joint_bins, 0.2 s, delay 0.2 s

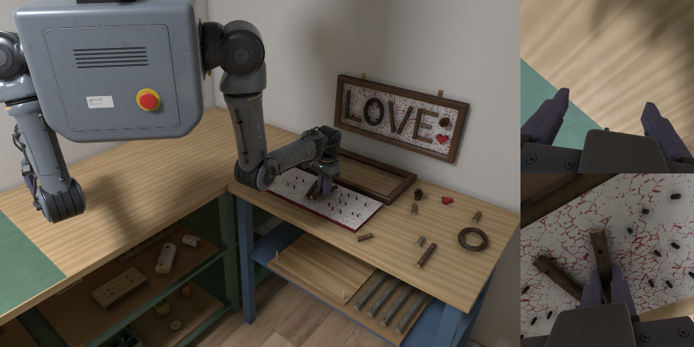R joints 2 1 43 86 12 -89 6, 326 -530 41, 0 0 -100, -87 -49 0, 14. L joints -16 -9 29 120 -1 -101 -38, 286 390 129, 0 0 -100, -14 -99 0, 94. Torso joints 645. Base. Camera -892 -227 869, 85 -5 -52, -7 -100 -2

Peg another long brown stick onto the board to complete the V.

129 128 129 124 128 131 128 1 128 128 128 128 128 128 128 255 128 128 128 128
